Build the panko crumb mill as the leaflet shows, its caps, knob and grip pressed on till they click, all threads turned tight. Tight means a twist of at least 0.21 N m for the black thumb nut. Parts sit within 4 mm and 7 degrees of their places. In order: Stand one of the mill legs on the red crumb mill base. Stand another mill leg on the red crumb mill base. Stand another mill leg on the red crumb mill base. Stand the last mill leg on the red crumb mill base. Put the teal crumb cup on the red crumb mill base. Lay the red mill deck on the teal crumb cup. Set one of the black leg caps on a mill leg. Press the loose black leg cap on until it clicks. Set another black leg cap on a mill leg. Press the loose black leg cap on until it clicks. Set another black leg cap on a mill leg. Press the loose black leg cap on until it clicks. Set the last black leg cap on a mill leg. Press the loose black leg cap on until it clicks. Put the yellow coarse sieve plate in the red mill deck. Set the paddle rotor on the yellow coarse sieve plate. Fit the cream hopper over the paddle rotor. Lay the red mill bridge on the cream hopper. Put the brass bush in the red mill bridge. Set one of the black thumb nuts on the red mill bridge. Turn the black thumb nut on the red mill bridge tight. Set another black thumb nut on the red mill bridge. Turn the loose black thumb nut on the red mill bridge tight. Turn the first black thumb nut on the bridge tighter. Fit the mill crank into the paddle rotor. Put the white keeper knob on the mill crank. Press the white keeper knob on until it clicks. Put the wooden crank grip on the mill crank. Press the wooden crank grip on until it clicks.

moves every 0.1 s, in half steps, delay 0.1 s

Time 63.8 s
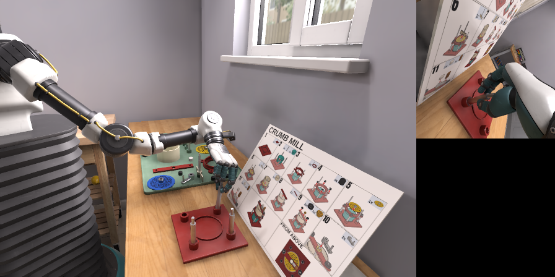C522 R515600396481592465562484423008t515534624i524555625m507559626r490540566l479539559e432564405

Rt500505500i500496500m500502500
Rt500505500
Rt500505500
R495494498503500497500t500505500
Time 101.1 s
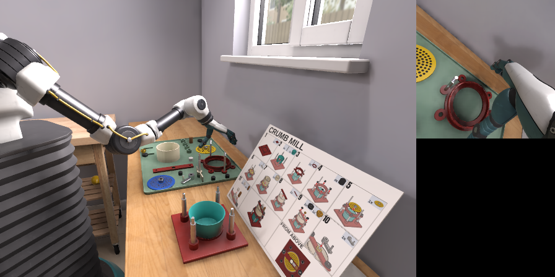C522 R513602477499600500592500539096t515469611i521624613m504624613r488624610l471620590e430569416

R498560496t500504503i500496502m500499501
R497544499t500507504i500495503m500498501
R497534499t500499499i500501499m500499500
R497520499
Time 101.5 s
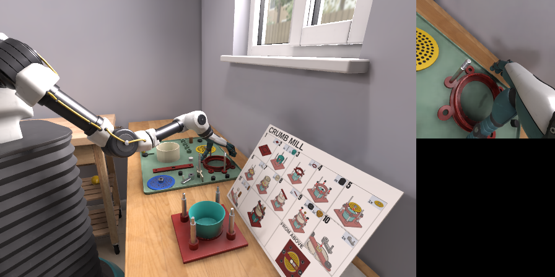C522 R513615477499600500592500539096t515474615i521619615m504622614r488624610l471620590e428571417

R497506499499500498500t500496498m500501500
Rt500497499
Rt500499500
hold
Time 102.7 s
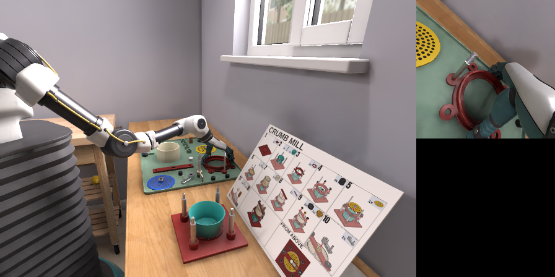C522 R513617477500600500592500539096t515476617i521614620m504614621r488614618l472610599e428571417

Rt500505503i500501500m500495503r500494503l500494504
Rt500504502m500501499r500495502l500496503
Rt500504501i500495502m500498500l500498502
Rt500515504i500488504m500494501
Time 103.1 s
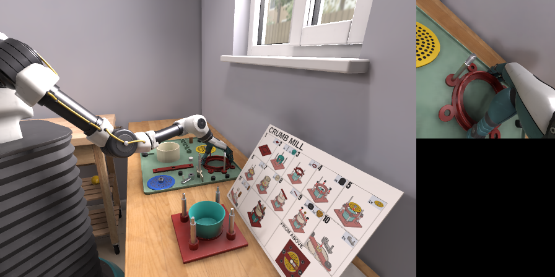C522 R514617477500600500592500539096t515479619i521614620m504612622r488608621l472603603e428571417

Rt500526505i500483505m500489502r500496501
Rt500529506i500482505m500489502
Rr500495501
Rt498526504m500488502
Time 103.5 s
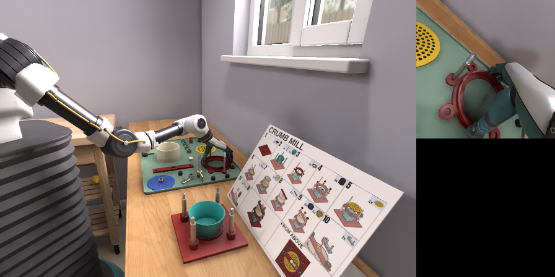C522 R513617477500600500592500539096t516483620i521611621m504612622r487608621l472602603e428571417

R497494499i499482505r501495501
R497476499
R497454499
R497424499
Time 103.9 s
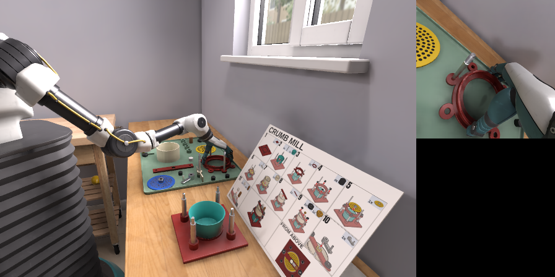C522 R513614477500600500592500539096t517484621i521612621m503612622r487609620l472602603e428571416

R492406497502496499500t496525503i499481505m501487502
R478398490500490500500
R464404481500484500500
R450412473500480500500t495523503i499479506m501485503r502493502
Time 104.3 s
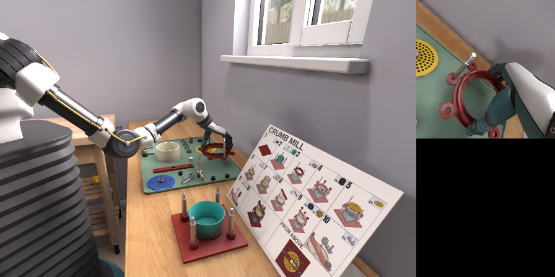C522 R510595475500600500590500544096t517485622i521613620m504613622r487610620l472602603e431570412

R446420470500478500500
R452432474500480500500
R464448481500484500500
R478472490498490501500t495522503
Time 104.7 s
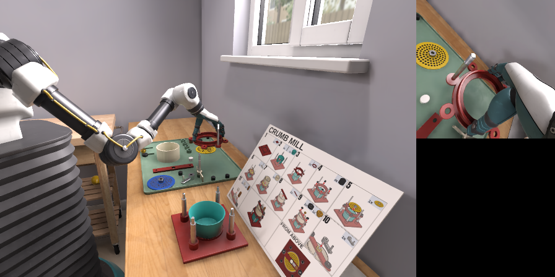C522 R501582469501600500583499556096t516484621i521613621m504613622r487610620l472603603e433571402

R492486497
hold
R498494501
hold
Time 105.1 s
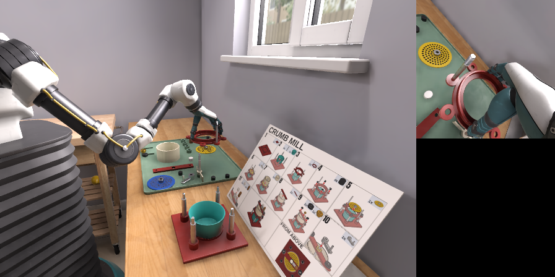C522 R500581469500600500582500558096t515484621i521612621m504613623r487609620l472603603e434570401

B498499497
B493494487
B485489474
B476484461
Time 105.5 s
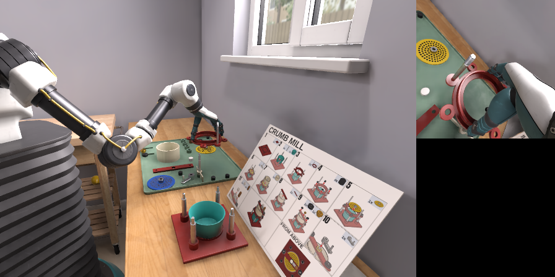C522 R502582460500600499584500554096t515484621i522612621m504613623r488609620l472603603e434570393

Rt497522503r502492502 B470480452
B466477445
B465476443
B466477443
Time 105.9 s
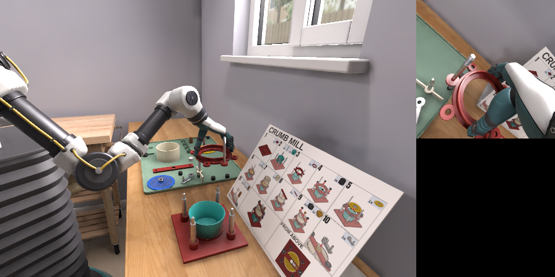C522 R508581414500600500592500540096t515484621i522612621m504613623r488609620l472603603e430570361

B469479448
Rt497521503i498480505 B474482456
B480486467
B488492480
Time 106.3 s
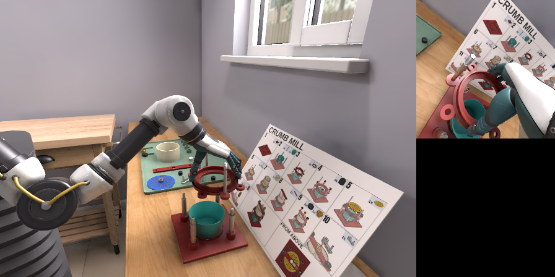C522 R507581377500600500596500527096t515483621i521612621m504612623r488609620l472603603e422571336

R500496504500500500500
R501498508
Rt497520503
hold
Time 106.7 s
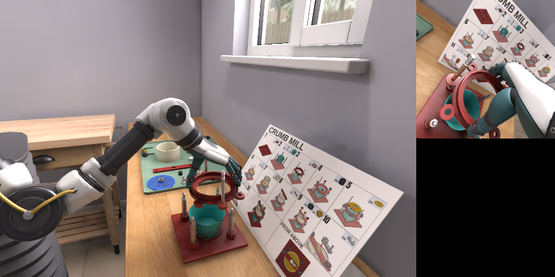C522 R507582376500600500596500526096t515483621i521612621m504612623r488609620l472603603e421571334

hold
hold
hold
hold
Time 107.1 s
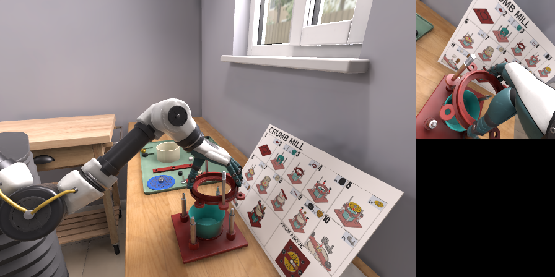C522 R507582374500600500597500526096t515483621i521612621m504612623r488609620l472603603e421570333

Rt497519503m500485502r502491502
hold
hold
R485504500500496500500
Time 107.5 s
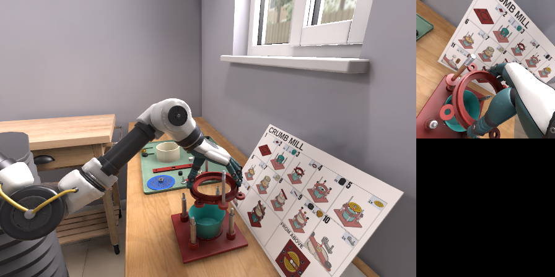C522 R507582375500600500597500526096t515483621i521611621m504612623r488608620l472603603e421570333

R468516501499492503500
R468528501499492503500
R480530500
R492522501500498500500
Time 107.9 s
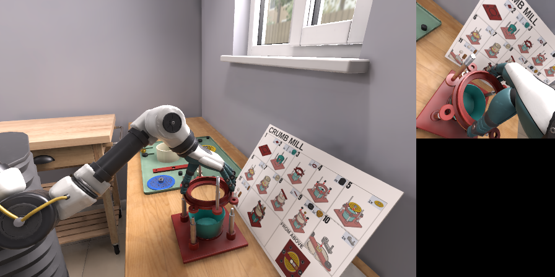C522 R502587375499600499595501531096t515483621i521611621m504612623r488608620l472603603e417573330

hold
hold
hold
R497498499
R497502499
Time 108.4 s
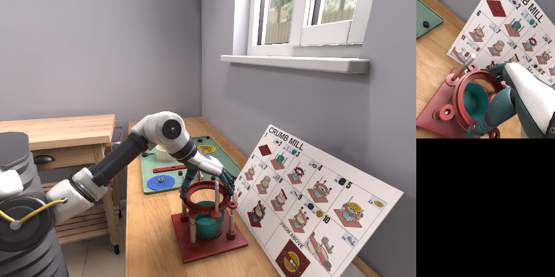C522 R502589375499600500595501531096t515483621i521611621m504612623r488608620l472603603e417574330

R498504501
R498504501
R498504501
R498506501
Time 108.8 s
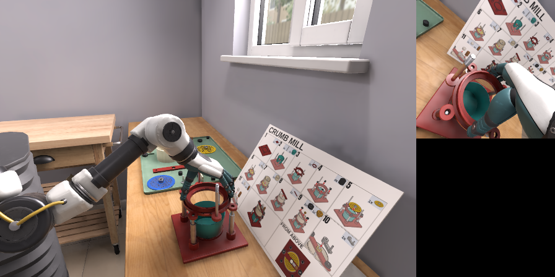C522 R502591375499600500595501531096t515483621i521611621m504612623r488608620l472603603e416574330

R496512502
R496516500
R497512499
R498506501t498519503i497480505m501485503r502491503
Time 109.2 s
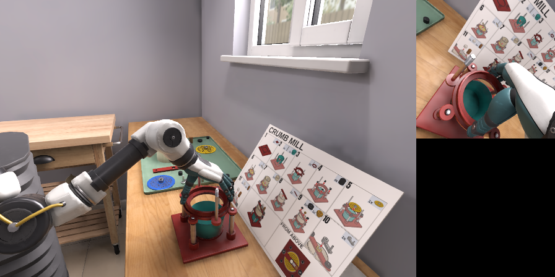C522 R502595375499600500595502531096t515483621i521611621m504612623r488608620l472603603e415575330

hold
hold
Rr502489503
hold
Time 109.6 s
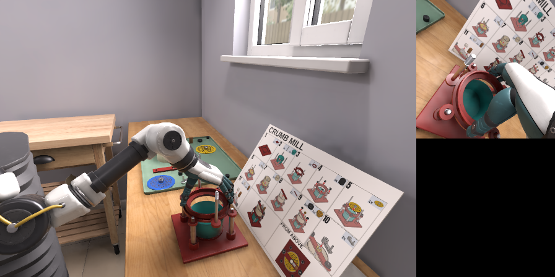C522 R502595375499600499595501531096t516483621i521611621m504611623r488608621l472603603e415575330

hold
R497500499t498510502i499490503m500493501r501495501l500501500
Rt500501500i500501500m500501500r500501500
Rt500498499i500502499m500502499r500502499l500501499
Rt500496497i500504497m500504497r500504498l500503498
R498498501t499493496i500509493m500509493r500511492l500514490
Rt501489491i500511491m500509492
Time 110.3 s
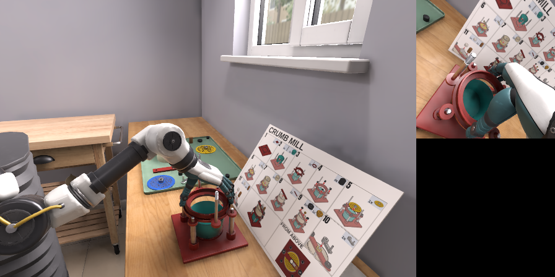C522 R502596374499600499595501531096t517479619i521615619m504615621r487611620l472605602e414575330

Rt500493495i500505496m500506496r500510493l500511491
Rt498498497m500501499r500504497
R496488502t498501500i500498502
R496474502
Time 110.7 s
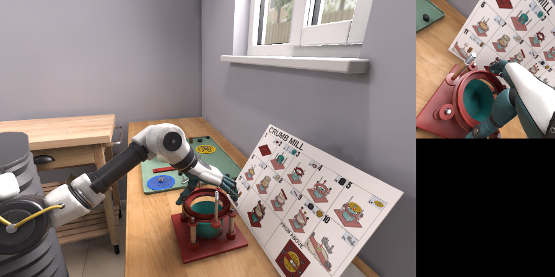C522 R502596375499600499595501531096t515472614i521622614m504622616r487622612l472618592e415575330

R498462501
R498458501
R498468501
hold
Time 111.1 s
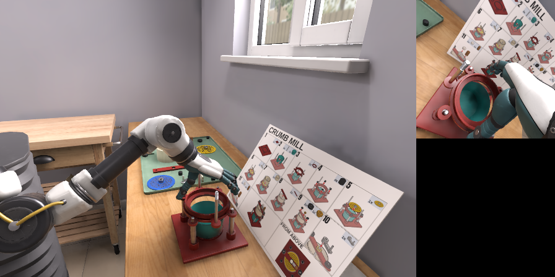C522 R502589375499600499595501531096t515473614i521621614m504622616r487622612l472618591e417573330

R498492501
hold
hold
hold
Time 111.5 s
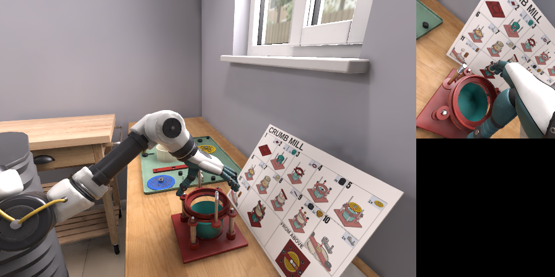C522 R502588375499600499595501531096t515473614i521621614m504622616r487622612l472618591e417573330

Rt501501501i501498502m500499501r500498501
Rt501505504i501493505m501495503r500482504l500494505
Rt501510507i502488508m502490507r501437495l503461515
Rt501513508i502487508m502487508r502424469l506429499
Rt500511505m502489506r502441452l507429467
Rl505458456
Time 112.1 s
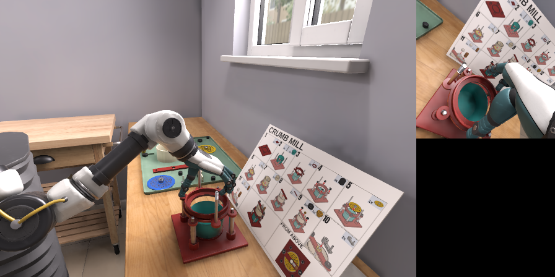C522 R502588375499600499595501531096t516483621i523609623m506611623r488551598l475563602e417573330

Rt499503501r501495483l502490468
Rr501500497l500500488
Rr501500498
Rl500500498
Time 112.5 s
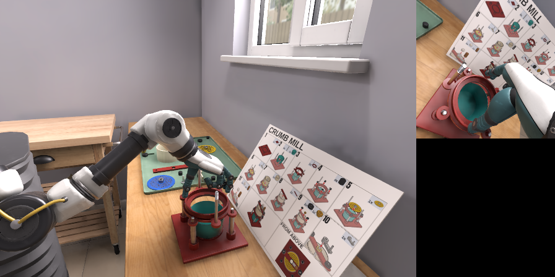C522 R502588375499600499595501531096t515488623i524606624m507606625r490540570l478539561e417573330

Rr500500498
R502492499t500512501i500493501m500492500r500500498
R519476494t500517501i500488501m500487500
R540458487499498498500t500515501i500486501m500487501
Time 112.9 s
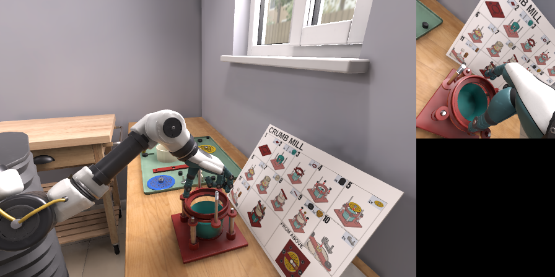C522 R504587374499600500595501531087t515497624i524599625m507600625r490540567l478539560e419572330

R560442482501498497500t500513500i500488500m500487501r500500499
R568436480t500514500i500488500m500487500
R558440484t500514500i500489500m500488500
R541456489499498498500t500513500i500489500m500488500
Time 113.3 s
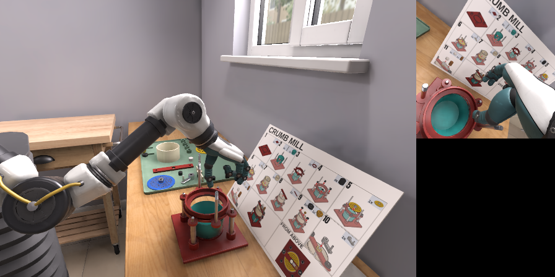C522 R517576370499600500595501532054t515514624i524584626m507583625r490540566l478539560e429563333

R519474494t500510500i500488500m500488500
Rt500508500i500488500m500488500
Rt500502499i500497499m500498499
Rt501513497i499493499m499493498r500500498l501500498
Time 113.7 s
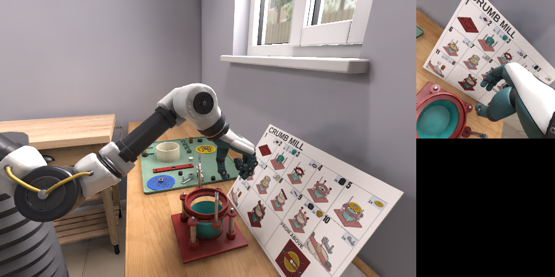C522 R520573370500600500594500533031t515524624i524571625m507571625r490540566l478539560e431561334

R498496501t500503499i500497499m500497499r500500499l501500500
Rt501514497i499490499m500491498r500501498l500500498 B501500503
Rt500494502i501502501m500502501r500500501l500500501 B505501511
Rt501506499i500497500m500497500r500500499l500500499 B510503521
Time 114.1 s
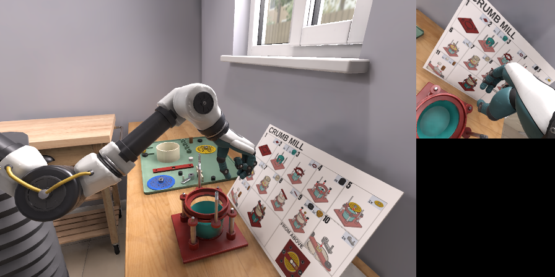C522 R520572372500600500594500534016t516534622i523565625m506565624r490540565l479539558e432561336

Rt499492502i501504501m500503502r500500501l500500501 B514505532
B518506541
B522508550
Ri500501500 B526509558
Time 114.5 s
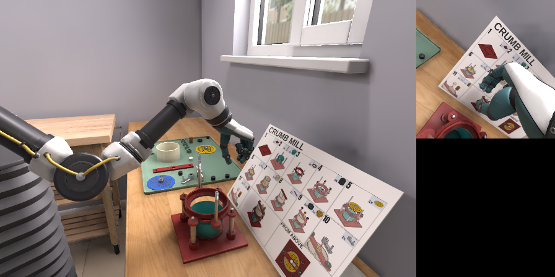C522 R524573401500600500589500545026t515527624i524568625m506568625r490540565l478539559e440561355

B529510566
B531511571
B532512574
B534513578
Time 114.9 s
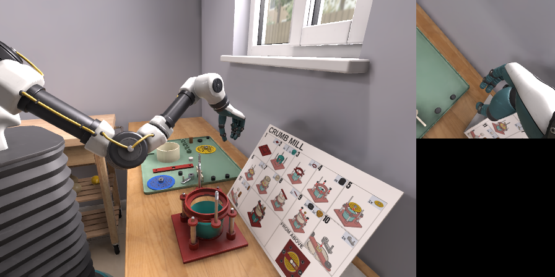C522 R521573453500600500578500563027t515526624i524568625m506568625r490540566l478539559e450561390

B534513578
B534513578
B533513576
B532512573
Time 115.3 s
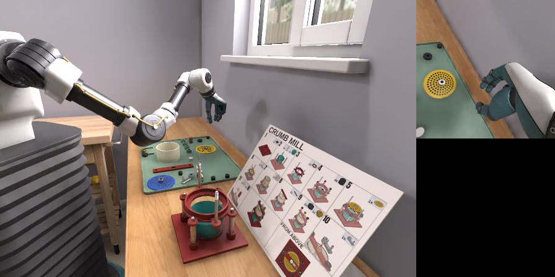C522 R505573509500600500561500580027t515526624i524568625m506568625r490540566l478539559e450561430

B530511569
B527510562
B525509556
B521507547
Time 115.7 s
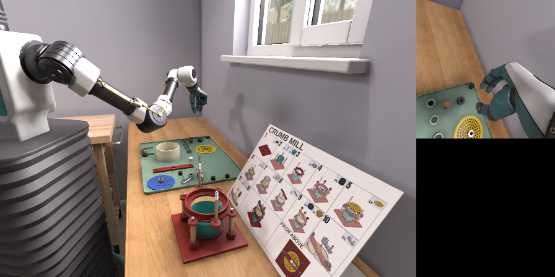C522 R482573551500600500544500590027t515526624i524568625m506568625r490540566l478539559e444561463

B516505538
B512504529
B508503518
B503501507
